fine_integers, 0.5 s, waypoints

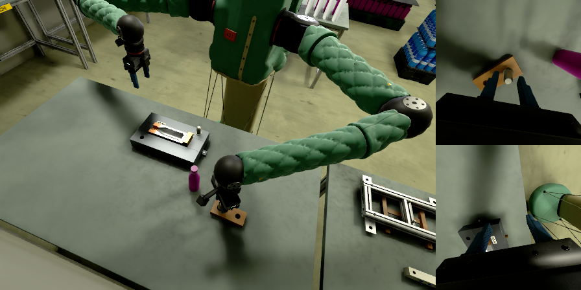R 540 -255 169, 0 1 -100, -99 -15 0, 71. L 803 282 64, 0 0 -100, -62 -78 0, 38. Base. Camera 1098 354 763, -57 -23 -79, -48 87 9
54002,-25480,16931,-23741,20475,16,7073,80259,28160,6360,29607,-10376,10,3790,0,0,0

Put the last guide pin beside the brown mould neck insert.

53992,-25450,16944,-23737,20471,21,7073,80276,28129,5500,29622,-10458,12,3790,1,3,1
